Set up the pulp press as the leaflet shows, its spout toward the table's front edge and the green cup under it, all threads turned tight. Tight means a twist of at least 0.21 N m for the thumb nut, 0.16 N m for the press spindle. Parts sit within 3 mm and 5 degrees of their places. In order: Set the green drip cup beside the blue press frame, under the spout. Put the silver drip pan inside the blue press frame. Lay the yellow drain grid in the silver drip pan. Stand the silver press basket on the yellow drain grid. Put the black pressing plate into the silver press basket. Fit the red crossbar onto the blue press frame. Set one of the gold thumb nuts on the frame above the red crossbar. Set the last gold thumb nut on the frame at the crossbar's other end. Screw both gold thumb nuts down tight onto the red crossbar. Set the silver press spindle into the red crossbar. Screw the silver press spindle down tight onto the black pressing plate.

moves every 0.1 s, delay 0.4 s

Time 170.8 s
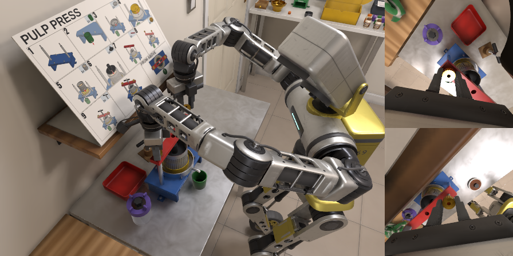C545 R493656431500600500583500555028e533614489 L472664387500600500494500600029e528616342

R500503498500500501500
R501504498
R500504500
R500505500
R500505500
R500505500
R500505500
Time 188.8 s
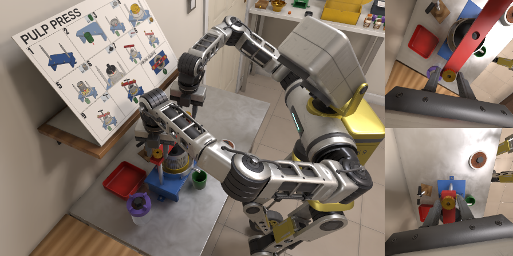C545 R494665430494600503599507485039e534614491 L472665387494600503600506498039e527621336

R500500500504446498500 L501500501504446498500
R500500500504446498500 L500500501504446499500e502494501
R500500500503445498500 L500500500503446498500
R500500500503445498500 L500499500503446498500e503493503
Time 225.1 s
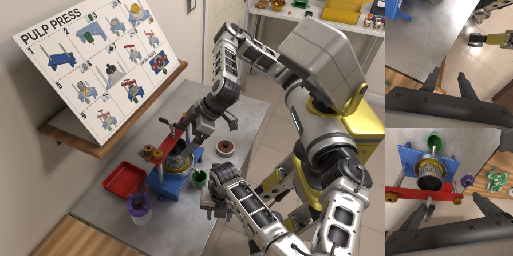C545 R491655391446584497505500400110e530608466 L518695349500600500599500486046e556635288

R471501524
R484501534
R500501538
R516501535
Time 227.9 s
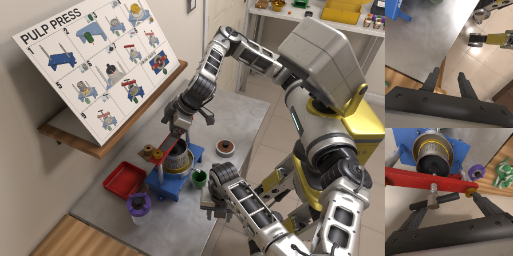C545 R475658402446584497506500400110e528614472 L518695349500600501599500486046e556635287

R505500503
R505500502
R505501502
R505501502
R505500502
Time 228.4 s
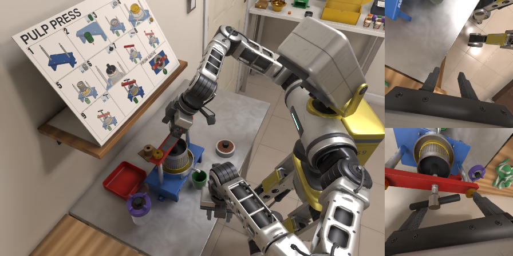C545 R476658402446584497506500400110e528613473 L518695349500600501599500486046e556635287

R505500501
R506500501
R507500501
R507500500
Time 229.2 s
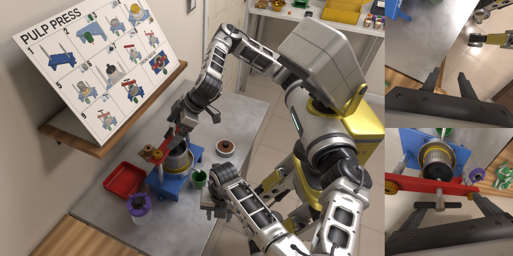C545 R480658404445584497506500400110e529613475 L518695349500600501599500486046e556635287

R509501498
R509500497
R508500497
R501500500500500500500
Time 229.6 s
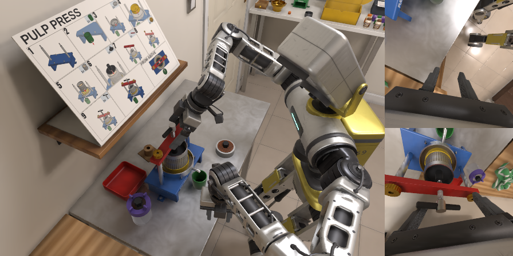C545 R482658404445584497506500400110e529612476 L518695349500600501599500486046e556635288

R500500500499501499500
hold
R500500499
hold
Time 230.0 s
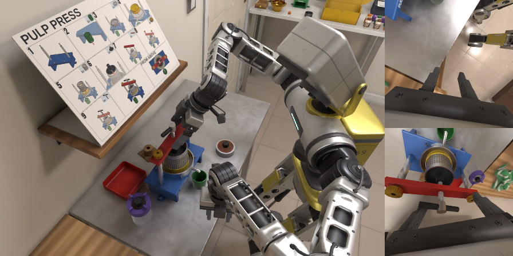C545 R484658404445583497507501400110e530612476 L518695349500600500599500486046e556635288

hold
R496500500
R492500501
R490496501
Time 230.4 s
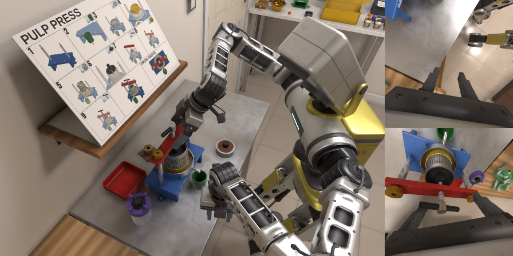C545 R484658404446584497506500400110e529612476 L518695349500600501599500486046e556635287

R491491501
R498485498
R508480497
R522480504500500496500
R534484512500500492500
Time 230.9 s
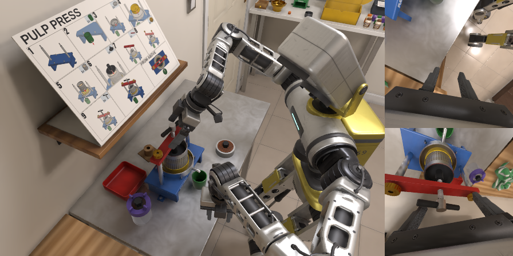C545 R481657404446584497506500400110e529613476 L518695349500600501599500486046e556635287

R540496523501500489500
R543510530501500486500
R544517533501500485500
R544519534501500484500
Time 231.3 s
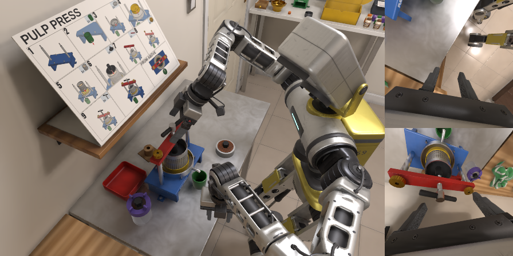C545 R485650404448585497506500400110e531609476 L518695349500600501599500486046e556635287

R543519535501501484500
R543520535501500484500e513512532
R543519534501500484500e515512532
R541518532501500485500e515514529
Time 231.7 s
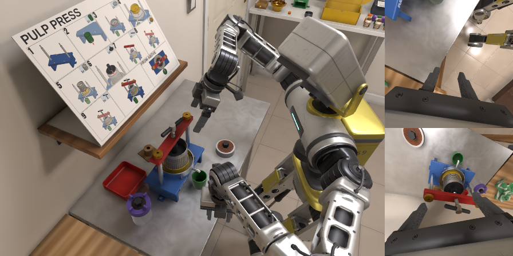C545 R503652416465593497506499400110e535610488 L518695349500600501599500486046e556635287

R532514525501500488500
R521510517501500492500
R511505509501500495500
R504502503
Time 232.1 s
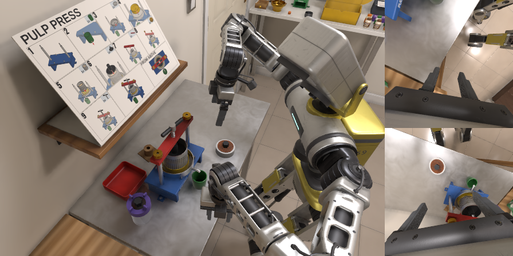C545 R522660431487599498506499400110e540616502 L518695349500600501599500486046e556635287

hold
hold
hold
hold
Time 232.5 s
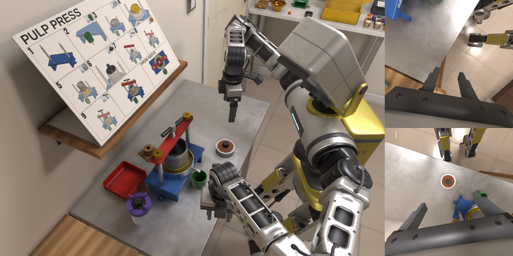C545 R532664439500600499506499400110e544620510 L518695349500600501599500486046e556635287

hold
hold
hold
hold
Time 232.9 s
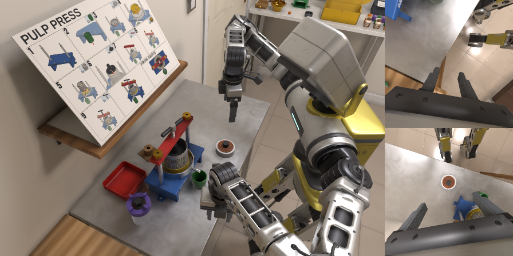C545 R532664439500600500506500400110e544620510 L518695349500600501599500486046e556635288

hold
hold
hold
hold
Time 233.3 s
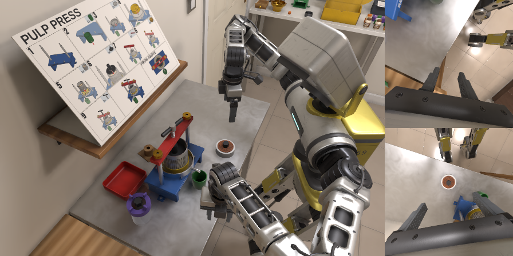C545 R532665439500600500506500400110e544620510 L518695349500600501599500486046e556635288

done
